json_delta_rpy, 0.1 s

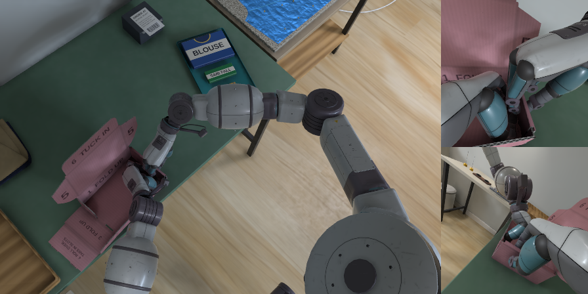R 726 -24 55, -2 17 -99, -12 98 17, 0, tips 23 48 152, 24 71 153, 9 56 79. L 743 -10 8, 7 -61 -79, -98 -19 6, 17, tips 21 -32 132, 25 -85 135, 9 -54 93. Base. Camera 312 320 1509, 20 -35 -91, -71 -70 11

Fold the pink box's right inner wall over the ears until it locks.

{"right": {"position": {"x": -0.5, "y": -0.1, "z": -5.8}, "rotation": {"roll": 0.3, "pitch": 0.1, "yaw": 0.1}}, "left": {"position": {"x": 0.1, "y": -0.4, "z": -0.2}, "thumb": {"thumb_x": 0.9, "thumb_y": -1.2, "thumb_z": -0.1}, "index": {"index_x": 0.2, "index_y": 1.7, "index_z": -0.6}}}
